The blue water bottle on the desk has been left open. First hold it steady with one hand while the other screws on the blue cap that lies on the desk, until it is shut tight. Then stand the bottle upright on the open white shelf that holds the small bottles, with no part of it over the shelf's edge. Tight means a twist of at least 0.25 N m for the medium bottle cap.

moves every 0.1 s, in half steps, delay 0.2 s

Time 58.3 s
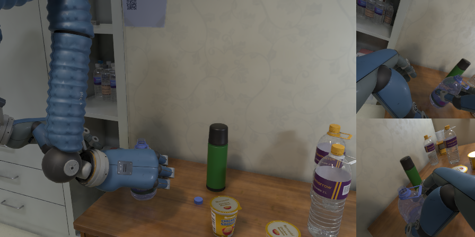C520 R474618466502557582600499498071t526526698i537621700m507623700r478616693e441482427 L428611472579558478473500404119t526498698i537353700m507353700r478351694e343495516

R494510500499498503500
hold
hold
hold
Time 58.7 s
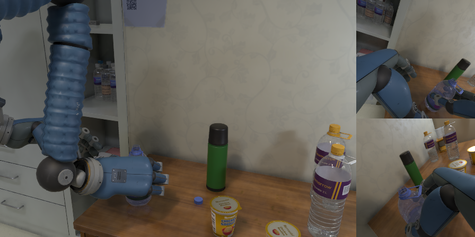C520 R471623467501557582600500498071t526526698i537621700m507623700r478616693e440487428 L428611472579558478473500404119t526498698i537353700m507353700r478351694e343495516

hold
R497498499499500498500t502517498i500491499m500494499
Rt501506500i500497500m500498500
Rt500499500i500501500m500501500r500501500
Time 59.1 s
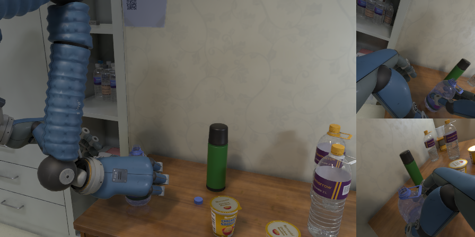C520 R471623467501557582600501499071t527526698i537621700m507623700r478616693e440487428 L428611472579557477473500404119t526498698i537353700m507353700r478351694e343495516

Rt499498500i500502500m500502500r500503500
Rt499497500i500503500m500504500r500504500
Rt499496500i500504500m500505500r500505500
Rt499489500i500513500m500511500r500517500
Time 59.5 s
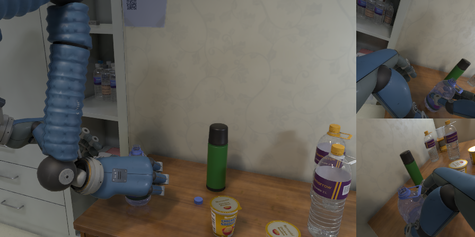C520 R471623467501558582600500499074t527523698i537623700m506624700r478617693e440487429 L428611472579557477473500404119t526498698i537353700m507353700r478351694e343495516

Rt500487500i500516500m500513500r500520500
Rt500490500i500512500r500517500
hold
Rt500499500
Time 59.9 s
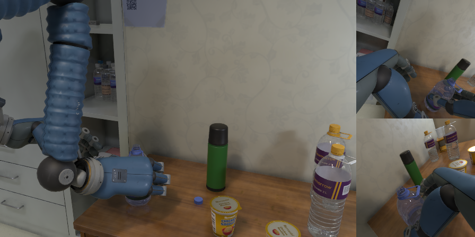C520 R471623466501558582600500499095t526514699i537635700m506635700r478633694e440487429 L428611472579557477473500404119t526498698i537353700m507353700r478351694e343495516

Rm501501500
R498496496
R497488482
R497478462
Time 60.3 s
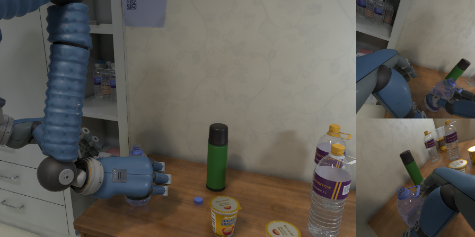C520 R471624466501558582600500499105t526509698i537639700m507640700r478640693e440487429 L428611472579557477473500404119t526498698i537353700m507353700r478351694e343495516

R498462434
R501446415498500501500
R513428412487500501500e501418471
R527410424475500502500e469370467
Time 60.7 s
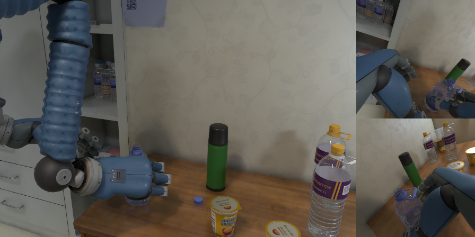C520 R471621462501558582600500499105t526509698i537639700m507640700r478640693e441486428 L428611472579557477473500404119t526498698i537353700m507353700r478351694e343495516

R540400444463500500500
R547396461454500500500
R548400469454500500500
R544410475458500498500e407346450
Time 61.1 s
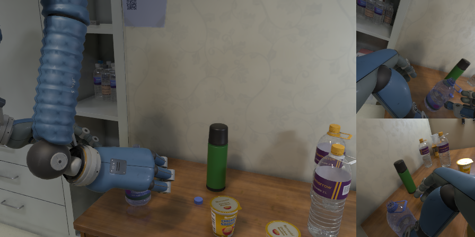C520 R474611450501565576600501499105t526509698i537640700m507640700r478640693e439471423 L428611472579557477473500404119t526498698i537353700m507353700r478351694e343495516

R531434481469500498500e435396458
R517460489
hold
hold
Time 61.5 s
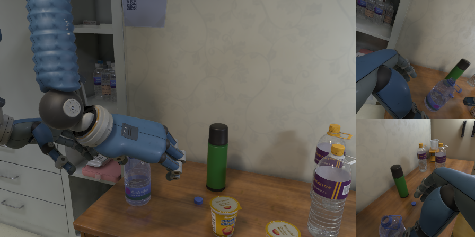C520 R481599445500580560600501499105t526509698i537640700m507640700r478640693e426445415 L428611472579557477472500404119t526498698i537353700m507353700r478351694e343495516

hold
hold
hold
hold
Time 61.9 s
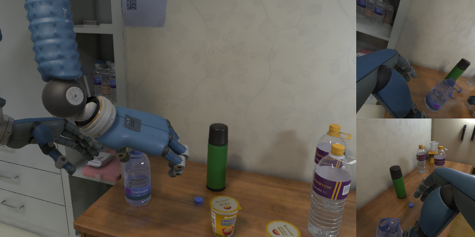C520 R482597444500582557600500499105t526509698i537640700m507640700r478640693e424442414 L428611472579557477473500404119t526498698i537353700m507353700r478351694e343495516

hold
R496496502
hold
hold
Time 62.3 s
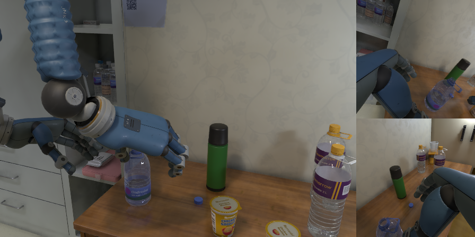C520 R482597444501582557600500499105t526509698i537640700m507640700r478640693e424443414 L428611472579557477473500404119t526498698i537353700m507353700r478351694e343495516

Ri500501500m500499500
Rt500495500i498508500m500485497r500492499
Rt500485500i494513500m501451474r500463488
Rt500481500i491522499m502438444r502431454
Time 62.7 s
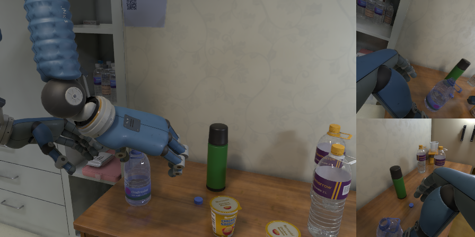C520 R482597445501582557600500499105t526509698i537640700m507640700r478640693e424443414 L428611472579557477473500404119t526498698i537353700m507353700r478351694e343495516

Rt501482498i492519497m503449427r503435430
Rt500487497i495512497r504464430
Rt500492498r502491458
Rm500499493r501500485
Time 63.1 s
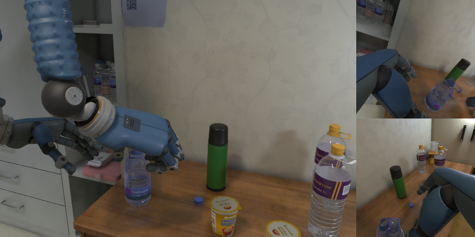C520 R482597445501582557600500499103t527489698i528663699m510572634r480567636e424442414 L428611472579557477473500404119t526498698i537353700m507353700r478351694e343495516

Rr500500494
Rt500507502i500498501
R507496501497500499500t500512502i500489501
R520494507492502501500i500488501
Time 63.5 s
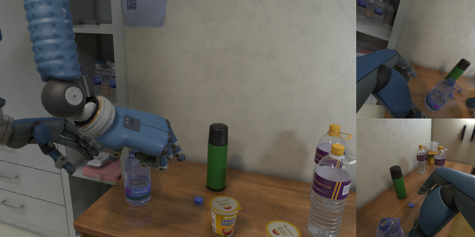C520 R482597445501582557600500499108t526482696i527662699m510570620r482564609e424443414 L428611472579557477473500404119t526498698i537353700m507353700r478351694e343495516

R538492514485502500500t500513500i500489500
R555488518478500500500t500510499i500491499
R568486523472500501500t500510500i500490500
R578484526470500500500t500512500i500489500
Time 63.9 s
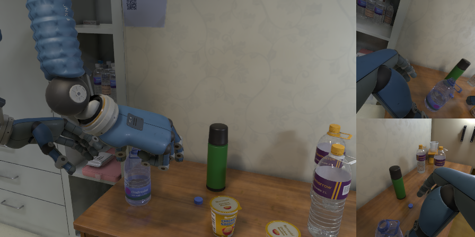C520 R485597446500584554600500499086t527498698i527648700m510570620r482564606e422441413 L428611472579557478473500404119t526498698i537353700m507353700r478351694e343495516

R583488532467500499500t500513500i500488500
R582496535464500498500t500511500i500489500
R578506541464500496500t500510500i500489500
R569516547464500496500t500510500i500488494
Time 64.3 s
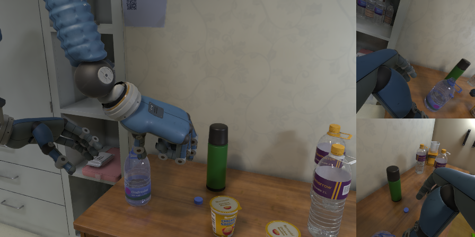C520 R495596448499591543600502499067t527510698i527636700m510570620r482564606e419439413 L428611472579558478473500404119t526498698i537353700m507353700r478351694e343495516

R563528552464502496500t500510500i501488489
R558538556465502495500t500509495i503488481
R550548557466500497500t501509489i503490484
R543556556470500495500t502509484i502497491
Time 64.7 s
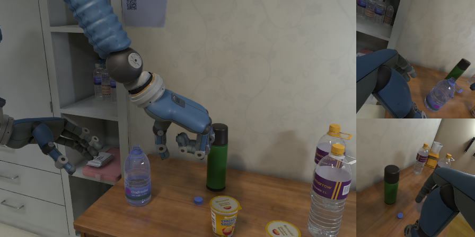C520 R507599454498597525600502499046t527523698i527620694m510570620r482564606e416445420 L428611472579558478473500404119t526498698i537353700m507353700r478351694e343495516

R535562548474500496500t501505490i501497497
R528568540479500496500t501503493i501498499
R519572531485500495500t501505492i500497499
R513576521490500496500t501504493
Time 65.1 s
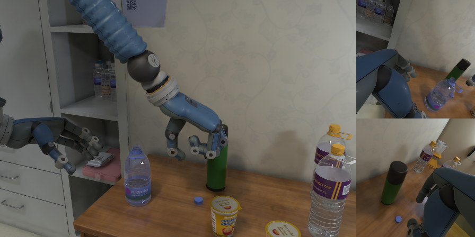C520 R515607461498600508600502498031t529534684i530611679m510570620r482564606e413459430 L428611472579558478473500404119t526498698i537353700m507353700r478351694e343495516

R505578513t501504495
R502578506t500503499
R499576503t500500502e512580523
R497574499500498496500t500502501i501496499m500500498r500500498e513578521
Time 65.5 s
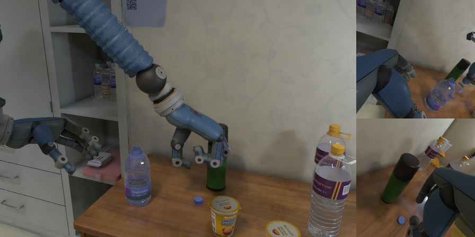C520 R518618464498600500600502498025t529538676i531609678m510570620r482564606e413472437 L428611472579558478473500404119t526498698i537353700m507353700r478351694e343495516

R496566500t500502500i500499500m500501500r500500501
R497558499i501496499m500500499r500500499
R497540499i500502500m500500501r500500501
R497522499
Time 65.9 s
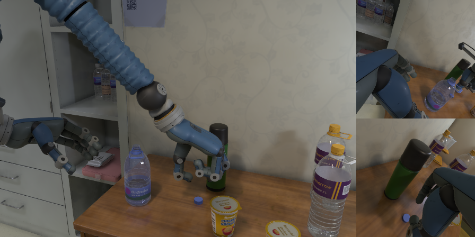C520 R519630465499600500600501499022t529541677i531607678m510570618r482564605e415482439 L428611472579558478473500404119t526498698i537353700m507353700r478351694e343495516

R497506499i499502501
hold
hold
hold
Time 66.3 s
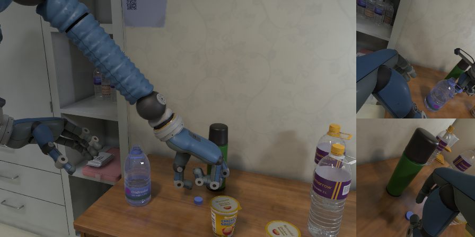C520 R519635465500600500600500499021t529542676i531608678m510570619r482564606e415487441 L428611472579557478473500404119t526498698i537353700m507353700r478351694e343495516

hold
hold
hold
R498496496
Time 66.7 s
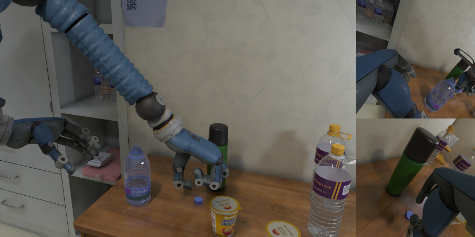C520 R519635465500600500600500499021t529542676i531608679m510570619r482564606e414487441 L428611472579557477473500404119t526498698i537353700m507353700r478351694e343495516

hold
hold
hold
R498516501 L519504499
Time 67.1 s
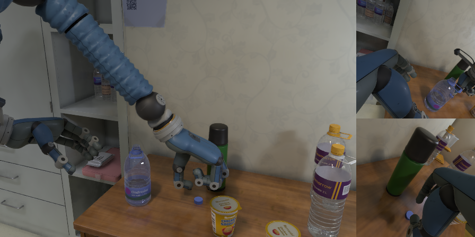C520 R519635465500600500600500499021t529542676i531608679m510570619r482564606e414487441 L428611472579557477473500404119t526498698i537353700m507353700r478351694e343495516

R498536501 L543512499500498500500
R497554499 L575522499500496500500
R497562499 L600530499500494500500
R497552499 L613536496
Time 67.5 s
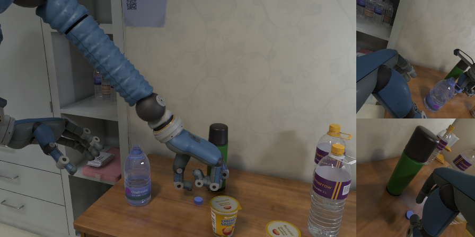C520 R518637465500600500600500499021t529542676i531608679m510570619r482564606e415489441 L430611472579557478473500404119t526498698i537353700m507353700r478351694e344495515

R497540499 L617534494502494499500
R497522499 L609532491
L599528487
L587524485500498500500
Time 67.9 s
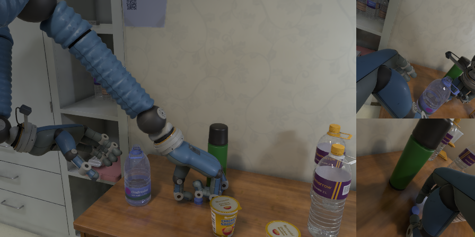C520 R519646465500600500600500499021t529542676i531608679m510570619r482564606e415497442 L446617472579557479475500403119t526498698i537353700m507353700r478351694e350500510

L579522482
L569520484
L560516483
Ri500501501 L540512487
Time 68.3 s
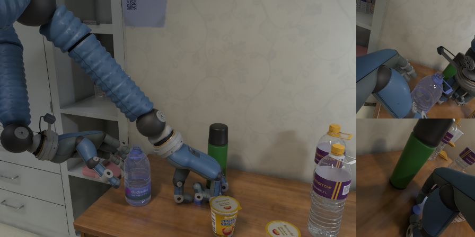C520 R519647464501600500600499499021t529542676i531608678m510570619r482564606e415498443 L461622470580557480476500403119t526498698i537353700m507353700r478351694e356506504

hold
Ri500502501
hold
hold
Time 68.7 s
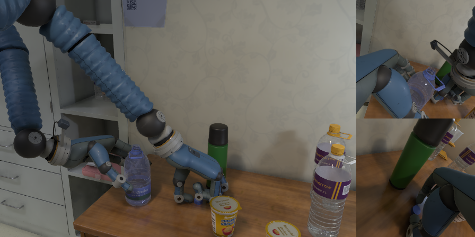C520 R519647464501600500600499499021t529542676i531607678m510570619r482564606e415498443 L469624468580557480476500403119t526498698i537353700m507353700r478351694e360509500

Ri499502501
hold
Rt500506500i500496501e523504493 Lt501496500i500505500m500505500r500505500
L497496499
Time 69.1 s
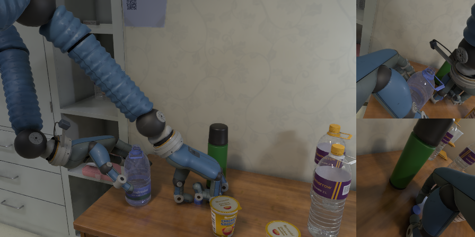C520 R519647464501600500600499499021t529542676i531608678m510570619r482564606e415498443 L469624468580557481476500403119t526498698i537353700m507353700r478351694e360509499

Li500505500m500505500r500505500
Ri501495500 Lt500496500i500505500m500505500r500505500
Rt500501500i501495500 Li500505500m500505500r500505500
Rt500501500i501495500 Lt500496500i500505500m500505500r500505500
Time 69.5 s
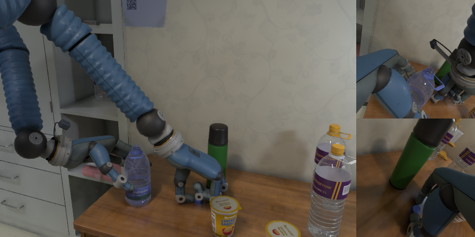C520 R519647464501600500600499499014t529547676i531605678m510570619r482564606e415498442 L469624468580557481476500403111t526495698i537357700m507357700r478356694e360509499

Rt500502500i500496501 Lt500496500i500505500m500505500r500505500
Rt500503500i500496501 Li500505500m500505500r500505500
Rt500499499i499500500 Lt500496500i500505500m500505500r500505500
Rt500500499i500499499m500500499r500500499 Lt500496500i500505500m500505500r500505500
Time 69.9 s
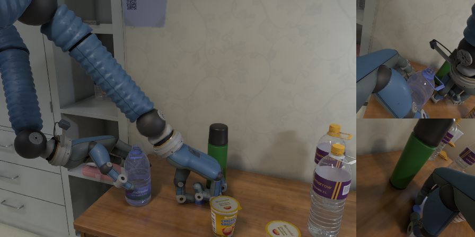C520 R519647465501600500600499499010t530549676i532600678m510570619r482564606e416498442 L469624468580557481476500403101t526490698i537363700m507363700r478362694e360509499

Rt501503498i501496498m500500495r500500496 Lt500496500i500505500m500505500r500505500
Rt501505498i501495498r500500495 Lt500496500i500505500m500505500r500505500
Rm500500495r500500495 Lt500496500i500505500m500505500r500505500
Rt500506499i500495499m501500495r500500495 Lt500496500i500505500m500505500r500505500
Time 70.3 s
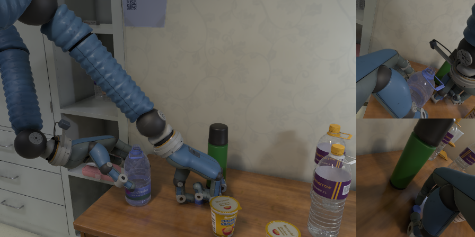C520 R519647465501600500600499499010t530549676i532599678m510570618r482564605e416498442 L469624468580557481476500403091t526486698i537370700m507369700r478368694e360509499

R496498500m501500495r500500495 Lt500496500i500505500m500505500r500505500
Rm500500495r500501495 Lt500495500i501500500m500505500r500505500
Rm500500495r500501496 Lt500495500i500499500m499500500r500505500
Rm500500495r500501496 Lt500495500m500498500r500505500
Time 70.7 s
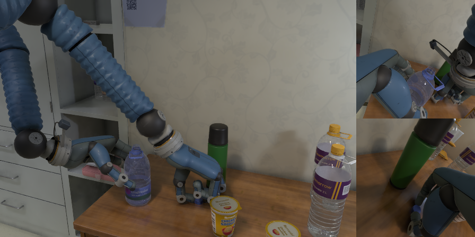C520 R519647465500600500600500499008t529550676i532598678m511570611r482564598e416498442 L469624468580557481477500403081t527482698i537375700m507375700r478374694e360509499

Rm500500495r500501496 Lt500495500r500505500
Lt500495500r500505500
Rm500502497r500502498 Lt500497500i500502500m500502500r499500500
Lt500494499i500504499m500503499
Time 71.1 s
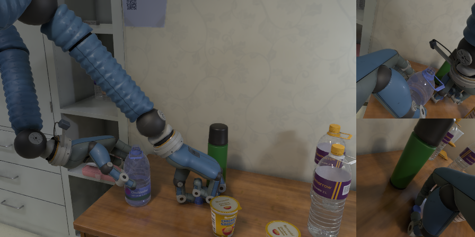C520 R519647465500600500600500499008t529550676i532598678m511570604r482566592e416498442 L469624468580557480476500403076t527476698i537374700m507374700r478381694e360509499

Rr499502499 Lt500491499i500506499m500504499r500498500
hold
Lt500490499i500505500m500505500r500501500
hold
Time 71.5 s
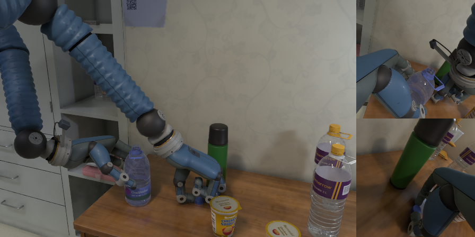C520 R519647465500600500600500499009t529550676i532598678m511572602r482568591e416498442 L469624468580557481476500403073t527475698i537376699m507376699r478381694e360509499

hold
R497480499 Lm500504499r500501500
R497458499
R497422499
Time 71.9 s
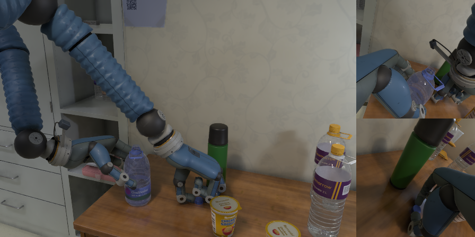C520 R519647465500600500600500499009t529550676i532598678m511572602r481568590e416498442 L469624468580557481476500403073t526475698i537376700m507376700r478381694e360509499

R496394502500498500500t501506498i501494498
R489394500498484501500
R483408501499470503500
R477432501499458503500
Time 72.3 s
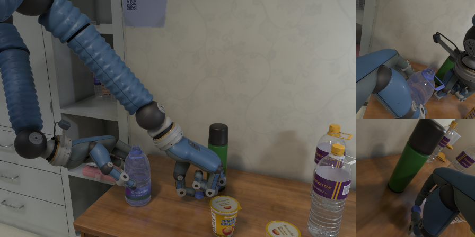C520 R519639464501600500600499499009t529550676i532598678m511572602r481568590e415490442 L469624468580557481476500403072t527475698i537377700m507376700r478382694e360509499

R474450500499452503500
R470462502499448503500
R470466502499448503500e553448461
R470468502499446503500e559448456
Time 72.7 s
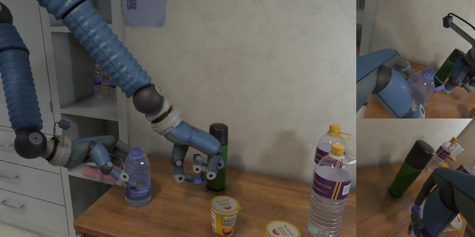C520 R516627465501600500599499516009t529550676i532597678m511572602r481568590e415478438 L469624468580557480476500403072t527475698i537377700m507376700r478382694e360509499

R471466503501446502500e564450451
R470468502501446502500e569452447
R468468502501448502500e572454444
R468468502501448502500e575456440
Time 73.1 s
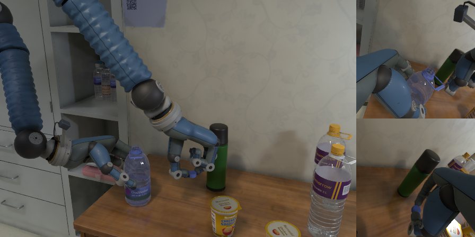C520 R513623465501600499590499543009t529550676i532597678m511572602r481568590e419470434 L469624468580557481476500403072t527475698i537377700m507376700r478382694e360509499

R470466502501448502500e578458437
R470466502502446504500e580460432
R470468502500446504500e581464429
R470468502500446504500e582466427
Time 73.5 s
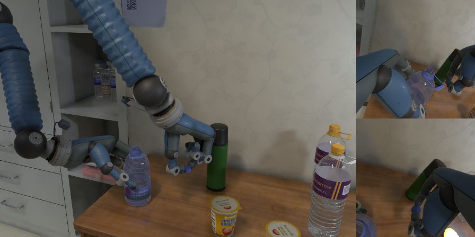C520 R508619466502600500576499565009t529550676i532597678m511572602r481568590e425462427 L469624468580557481476500403072t527475698i537377700m507376700r478382694e360509499

R470468502499448503500e581470425
R472468501501448502500e578474426
R470466502501448502500e573480430
R470468502502448504500e565488438
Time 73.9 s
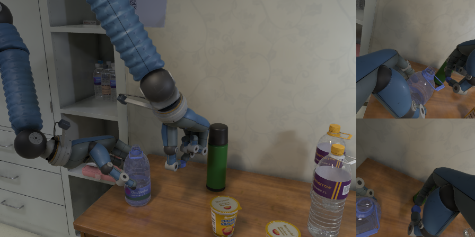C520 R505614466501600499555500584009t529550676i532597678m511572602r481568590e434456418 L469624468580557481476500403072t527475698i537377700m507376700r478382694e360509499

R470466502502446504500e556494448
R470468502502446504500e545500462
R472468501501446502500e533506475
R472468501501448502500
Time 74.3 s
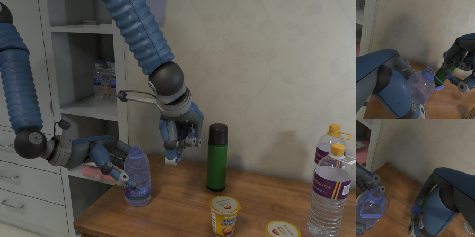C520 R501610466501600500530500595009t529550676i532597678m511572602r481568590e441452409 L469624468580557481476500403072t527475698i537377700m507376700r478382694e360509499

R470466502501448502500
R472466501499448503500
R471468499499448503500
R474468500498448501500
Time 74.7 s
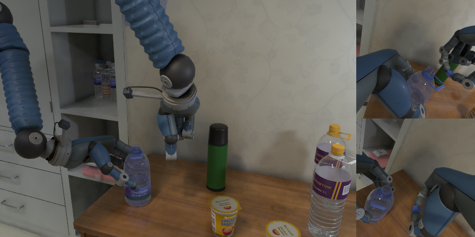C520 R497605467501600500503500600009t529550676i532597678m511572602r481568590e444450406 L469624468580557481476500403072t527475698i537377700m507376700r478382694e360509499

R471470499498448501500
R472468501500448500500
R472468501500448500500
R472468501499448503500
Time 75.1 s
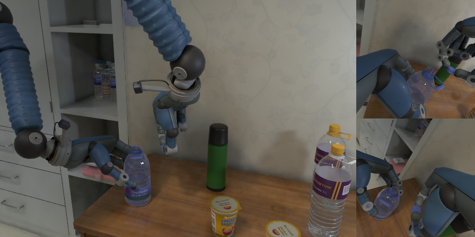C520 R493601467501600500476500597009t529550676i532597678m511572602r481568590e444451406 L469624468580557481476500403072t527475698i537377700m507376700r478382694e360509499

R472468501499448503500e511528515
R470468502499448503500e511530515
R466470501498448501500e507528517
R456478503498454501500
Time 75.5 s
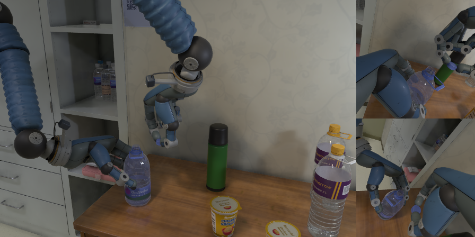C520 R489596467501600500450500587009t529550676i532597678m511572602r481568590e443452408 L469624468580557481476500403072t527475698i537377700m507376700r478382694e360509499

R441486505498460501500
R431498505
R424508506
R431518505500494500500
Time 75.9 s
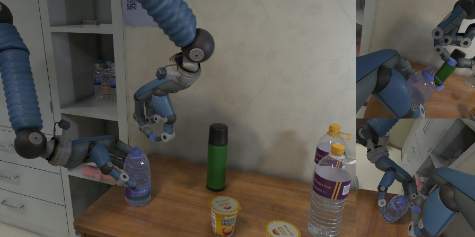C520 R483593468501600500430500572009t529550676i532597678m511572602r481568590e442453410 L469624468580557481476500403072t527475698i537377700m507376700r478382694e360509499

R441522505
R462518503
R478510500501500502500
R489500500
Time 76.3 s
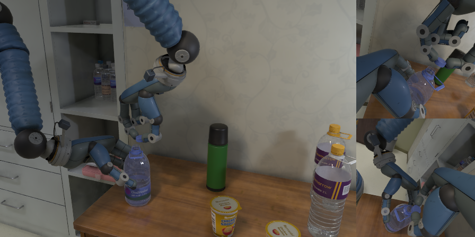C520 R473595469501600500426501567009t529550676i532597678m511572602r481568590e438451412 L469624468580557481476500403072t527475698i537377700m507376700r478382694e360509499

hold
R496496500
hold
hold
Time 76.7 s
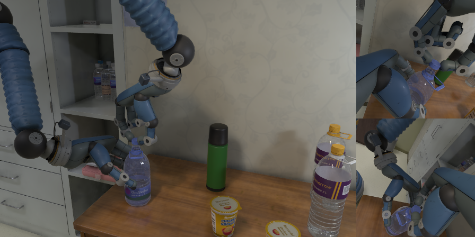C520 R471597469500600500426500567009t529550676i532597678m511572602r481568590e437452413 L469624468580557481476500403072t527475698i537377700m507376700r478382694e360509499

hold
R497502499
R497508499
R497512499
